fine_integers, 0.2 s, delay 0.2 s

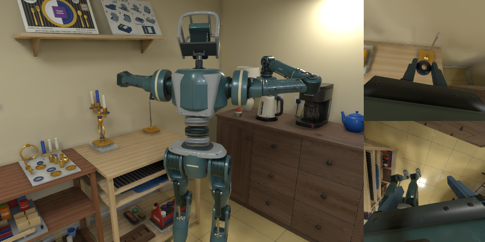R 301 -335 409, 0 1 -100, 0 -100 -1, 110. L 508 487 332, 44 55 -71, 78 -63 0, 35. Base. Camera -1216 -312 696, 91 30 -28, 31 -95 -2
30056,-33516,40884,-31364,-12,0,11000,50753,48651,33214,-23766,-11321,-9809,3498,0,0,0

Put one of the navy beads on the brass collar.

29951,-33506,40916,-31377,-12,-7,11000,50632,48687,33276,-23776,-11322,-9854,2456,2327,-153,-592
